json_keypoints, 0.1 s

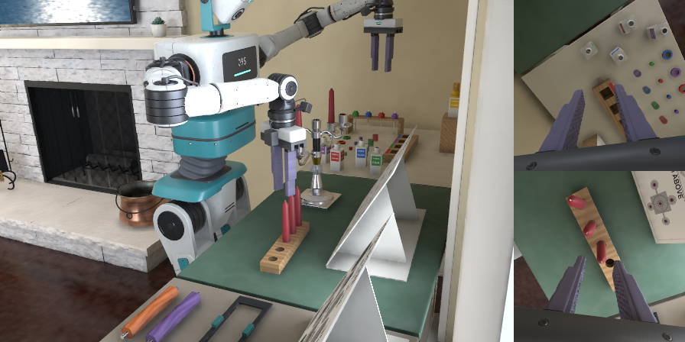R 370 -216 955, 0 1 -100, 87 -50 -1, 39. L 441 480 1158, 0 0 -100, -92 39 0, 44. Base. Camera 857 -1291 1426, -44 83 -34, 89 45 -5
{"right": {"points": [370.1, -216.7, 1074.9, 343.7, -200.9, 955.1, 395.4, -230.4, 954.7]}, "left": {"points": [441.2, 480.0, 1278.0, 411.7, 492.6, 1158.0, 470.3, 467.5, 1157.9]}, "base": [0.0, 0.0, 0.000]}

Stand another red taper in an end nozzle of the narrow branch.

{"right": {"points": [371.5, -218.0, 1067.7, 345.4, -203.3, 947.7, 396.9, -233.2, 947.6]}, "left": {"points": [441.0, 480.4, 1277.8, 411.6, 492.9, 1157.8, 470.1, 467.8, 1157.7]}, "base": [-0.1, 0.0, 0.000]}
